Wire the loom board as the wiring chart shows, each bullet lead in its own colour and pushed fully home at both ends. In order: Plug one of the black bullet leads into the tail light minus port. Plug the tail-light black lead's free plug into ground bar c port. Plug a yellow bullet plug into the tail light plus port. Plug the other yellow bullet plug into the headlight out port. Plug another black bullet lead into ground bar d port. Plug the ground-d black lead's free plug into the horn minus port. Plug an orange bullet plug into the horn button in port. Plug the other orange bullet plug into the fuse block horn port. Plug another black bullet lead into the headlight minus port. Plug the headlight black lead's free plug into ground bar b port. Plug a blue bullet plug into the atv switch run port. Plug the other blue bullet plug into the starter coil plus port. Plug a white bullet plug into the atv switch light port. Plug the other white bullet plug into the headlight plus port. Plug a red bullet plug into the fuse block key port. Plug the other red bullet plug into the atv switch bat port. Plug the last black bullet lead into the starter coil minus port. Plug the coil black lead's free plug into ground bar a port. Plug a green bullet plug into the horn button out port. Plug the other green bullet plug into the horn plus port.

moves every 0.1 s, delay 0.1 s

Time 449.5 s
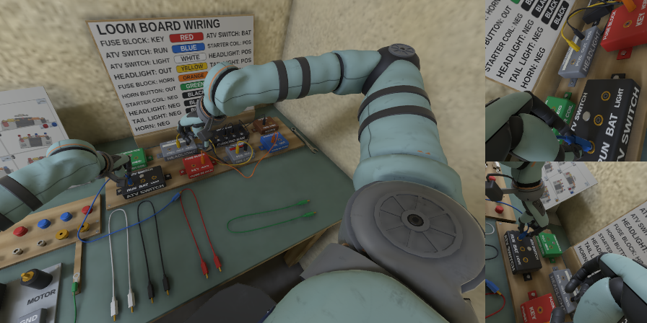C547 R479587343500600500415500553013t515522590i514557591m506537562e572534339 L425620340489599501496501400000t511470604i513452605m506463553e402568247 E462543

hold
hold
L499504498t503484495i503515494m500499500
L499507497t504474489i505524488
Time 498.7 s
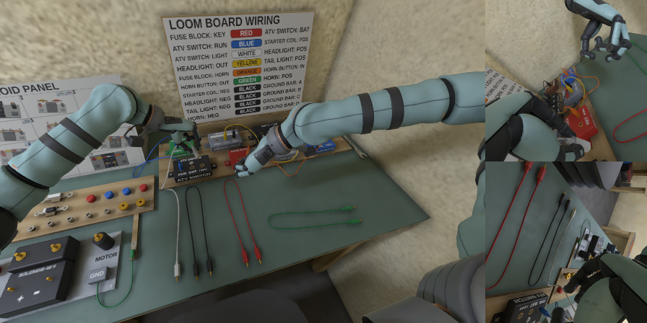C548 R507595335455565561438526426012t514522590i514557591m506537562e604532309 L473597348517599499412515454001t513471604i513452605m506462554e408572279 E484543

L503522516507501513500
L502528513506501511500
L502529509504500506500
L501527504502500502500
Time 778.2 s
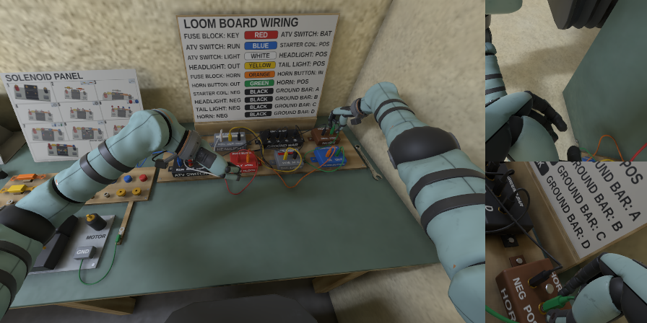C548 R594620399504600502452500588008t513525605i513554606m505537562e584562310 L499596329550571550429500571012t514478591i514443591m506463563e407585284 E495543

R498499495500516500500
R499499497500517501500
R498499498501517501500
R498498498501517500500
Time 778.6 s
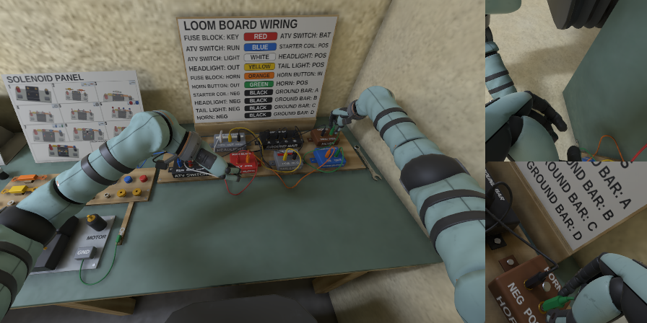C548 R594620399505600501474500597008t513525605i513554606m505537562e594573304 L499597330550571550429500571012t514478591i514443591m506463563e407585284 E495543

R499498498500517500500
R499498499500516500500
R499498499500516500500m500499500
R499498499500517500500
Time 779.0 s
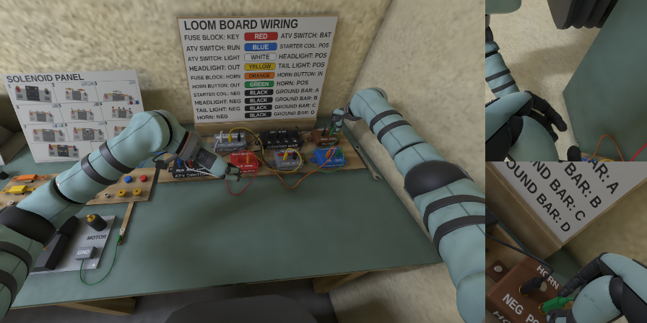C548 R593620399505600500499500600008t513525605i513553606m505537562e596575302 L499597330550571550429500571012t514478591i514443591m506463563e407585284 E495543

R499498499501517500500
R498498498501516500500
R499498498500510500500
hold
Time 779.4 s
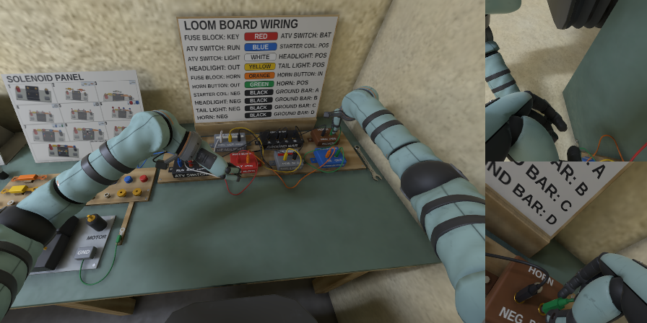C548 R593620399505600499524499597007t513525605i513553605m505536562e594576303 L499597330550571550429500571012t514478591i514443591m506463563e407585284 E495543

hold
Rm500501500
Rt500503500i500497500
Rt500506500i500495500
R500499498i500494500
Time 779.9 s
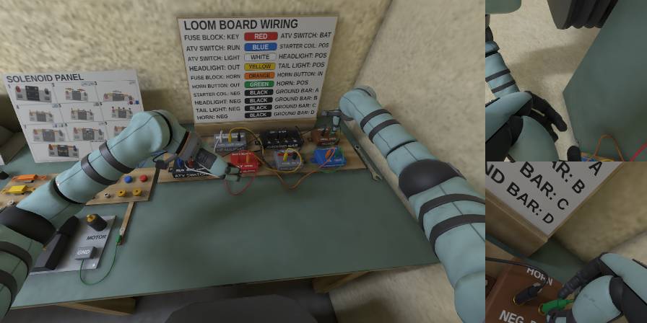C548 R593620399505600499527499596007t513525605i513553606m505537562e594576303 L499597330550571550429500571012t514478591i514443591m506463563e407585284 E495543

Rt500505500i501494500
Rt500503499i500496499
Rt501508497i502491497m500500499
Rt501514496i502486495m500500497
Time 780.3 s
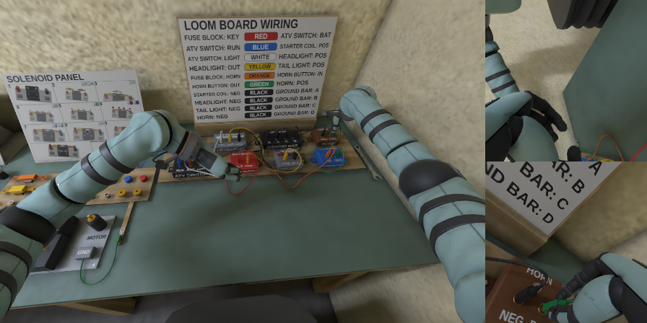C548 R594620399505600499527499596002t513529605i513550606m505537562e594576303 L499597330550571550429500571012t514478591i514443591m506463563e407585284 E495543

Rt501515495i502484494
Rm500500497
Rm500500497
hold
hold
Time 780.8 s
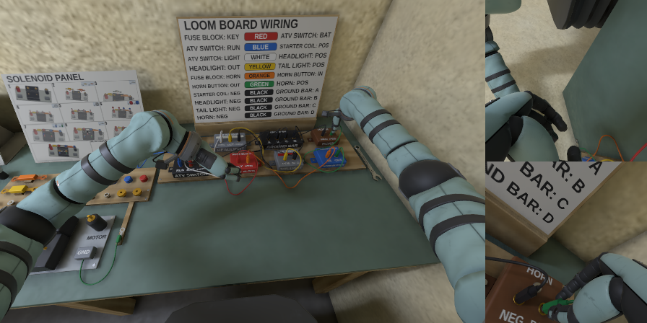C548 R594620399505600499527499596000t513530605i513548606m505537558e594576303 L499597330550571550429500571012t514478591i514443591m506463563e407585284 E495543

Ri503486495m500500498
R499501498t502523491i504478490m500500498
R499505498t504533483i507468482m500500498
R499509498t505534481i507466479m500500498
R500512498m500500498
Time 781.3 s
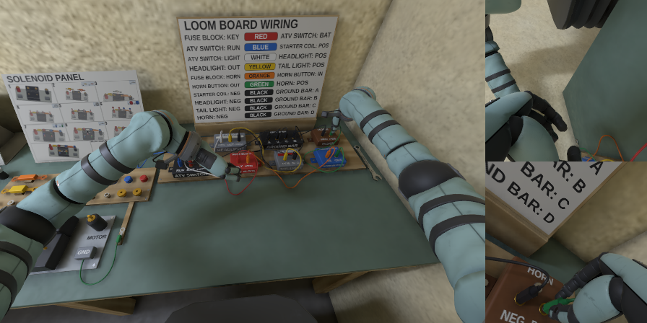C548 R593620400505600500527499596000t512531605i514548606m505537555e594576303 L499597330550571550429500571012t514478591i514443591m506463563e408585284 E495543

R501513498
Rm500500498
R501505498
R501499499
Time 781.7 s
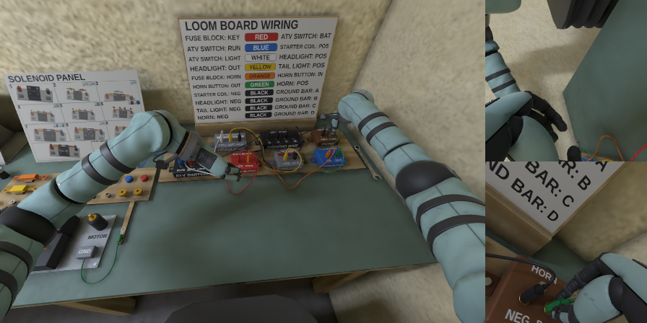C548 R593622400505600500527499596000t510531604i514548606m505538554e593577304 L499597330550571550429500571012t514478591i514443591m506463563e408586285 E495543

R501496499
R501495499
hold
hold
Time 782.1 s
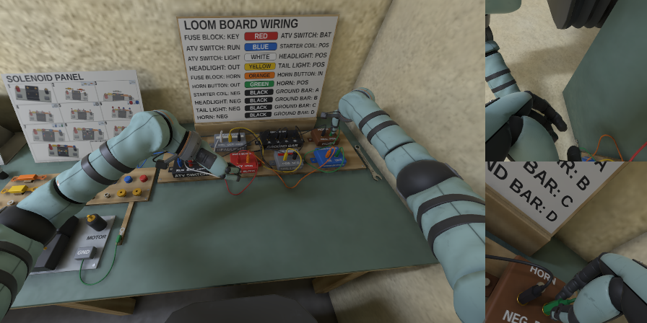C548 R593622399505600499527500596000t510531604i514547606m505537553e593576303 L499597330550571550429500571012t514478591i514443591m506463563e408585284 E495543

hold
hold
Rt503519493i503482492 L495493482t499506500i499494500
Rt500501500i500499500 L490488466t499509500i499492500
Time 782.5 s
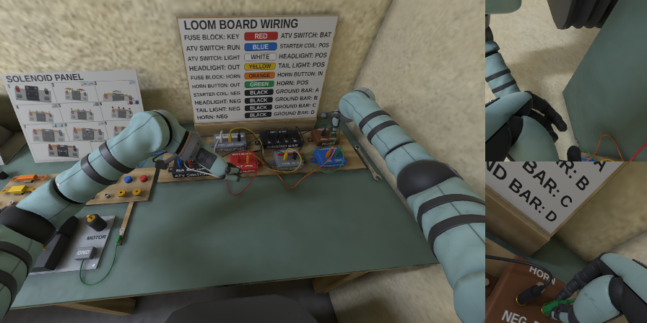C548 R593621399505600499527500596000t510531604i514547606m505537553e593576303 L499596329550571550429500571013t514478591i514443591m506463563e407585284 E495543

R499496497t500499500i500501500 L488489459i499492500
Rt500499500i499502500 L489492458
Rt500499499i499501499 L489494457e481503482
R500497498t500498499i499502499e500496504 L489495461
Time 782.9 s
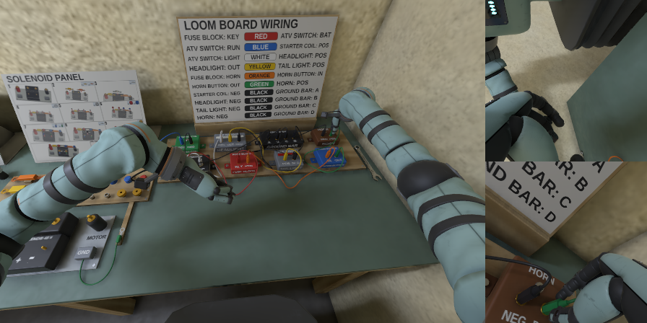C548 R593621399505600499527499596003t510528605i514550606m505537553e593576303 L494592311550570551429499570025t513487591i513434591m506463563e398584277 E495543

R500492499t501492499i499508499m500499504 L493497475
R500486498t502488500i500514499m500499503
R499482498t502486501i500514500m500499507
R499478499t502490500
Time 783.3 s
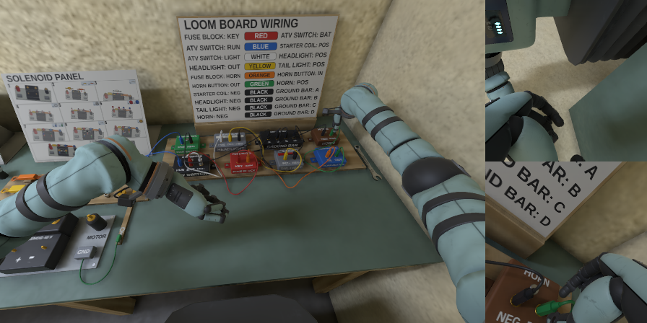C548 R593617399505600499527499596015t511520604i513559605m505536555e595574303 L492591303550571550429500571026t514487591i513434591m506463563e393584273 E495543

R500475499t501495500m500500505
R499471497i500501500m500501504
R495464493500498500500
R491457488500495500500
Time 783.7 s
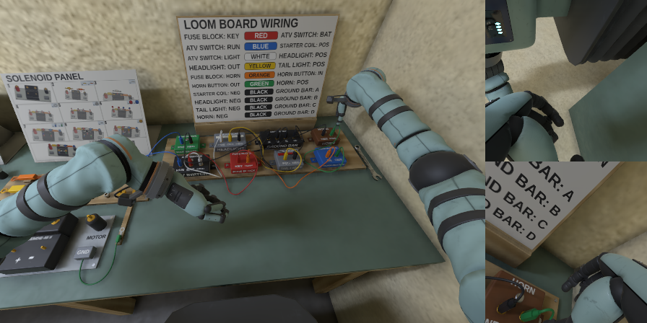C548 R593606399505600499526499596025t512513604i513566605m505536561e596571303 L492591303550571550429500571026t514487591i513434591m506463563e393584272 E495543

R485457481500494501500
R480460476500494501500
R477465472499495501500
R474469469499495501500
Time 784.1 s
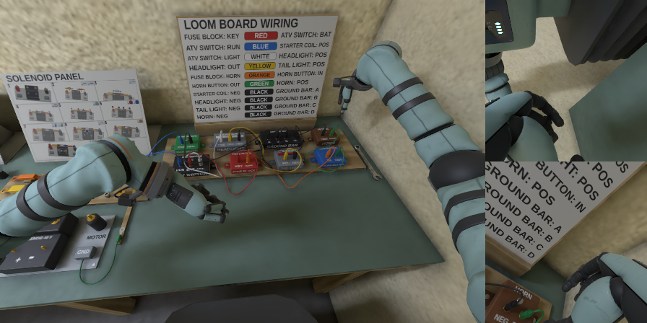C548 R586588391505600500518499598026t512513604i513566605m505537562e602567301 L492591303550571550429500571026t514487591i513434591m506463563e393584272 E495543

R472472468499495501500
R472474467499495501500e509492495
R471476466499495501500
R470478465499496501500
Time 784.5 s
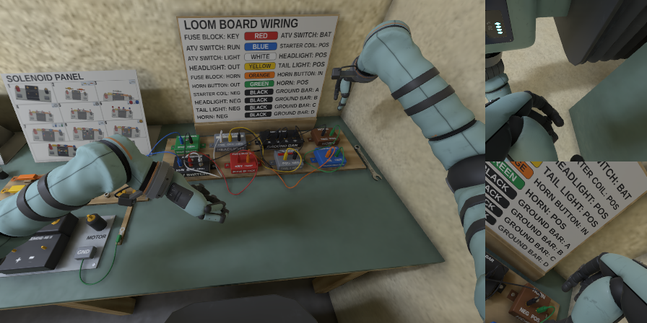C548 R574577377504600501511499599026t512513604i513566605m505537562e607565298 L492591303550571550429500571026t514487591i513434591m506463563e393585272 E495543

R470480464499496502500
R469481464499495502500
R469481465499494501500
R469482465499494501500
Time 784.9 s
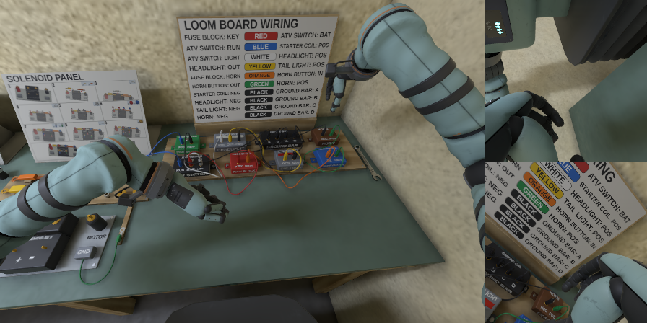C548 R561568362502600501504499600026t512513604i513566605m505537562e610560297 L492591303550571550429500571026t514487591i513434591m506463563e393585273 E495543

R470485465499492502500
R473487468499491502500
R484491480499494502500
R494496493499497501500
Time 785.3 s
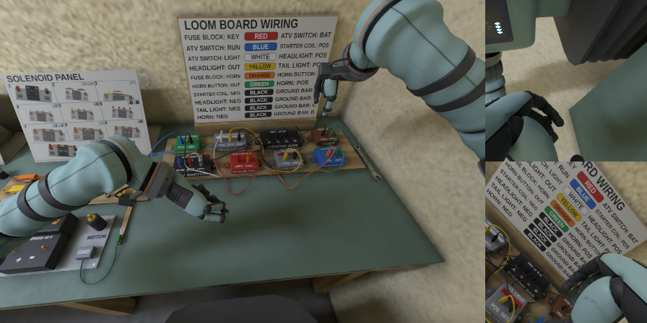C548 R549563349501600501493499600026t512513604i513566605m505537562e611554297 L492591303550571550429500571026t514487591i513434591m506463563e394585273 E495543

R499499499 L500499499
hold
hold
hold
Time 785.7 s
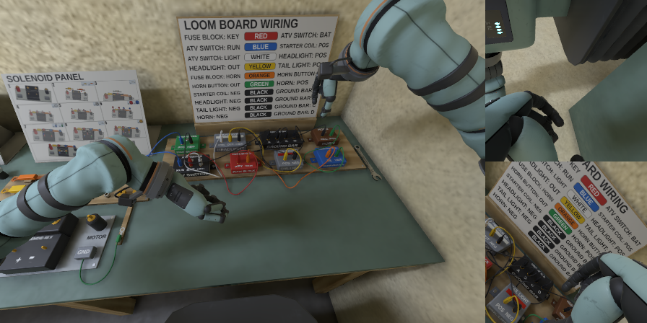C548 R549563348501600500491500600026t512513604i513566605m505537562e611553297 L492592303550571550429500571026t514487591i513434591m506463563e393585272 E495543

hold
hold
hold
hold
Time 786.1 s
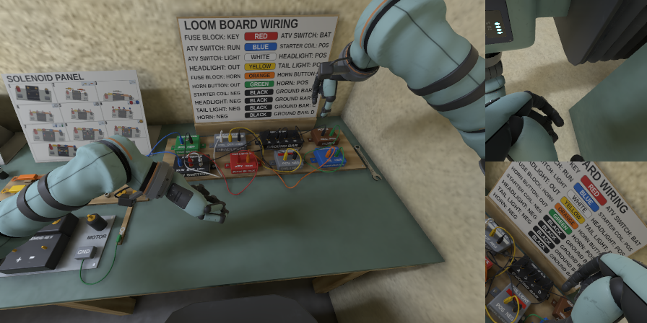C548 R549563348500600500491500600026t512513604i513566605m505537562e611553297 L492591303550571550429500571026t514487591i513434591m506463563e393585273 E495543

hold
hold
hold
hold
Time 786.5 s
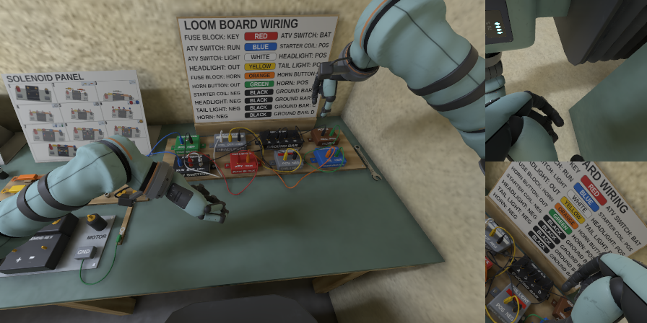C548 R549563348500600500491500600026t512513604i513566605m505537562e611553297 L492592303550571550429500571026t514487591i513434591m506463563e393585272 E495543

done
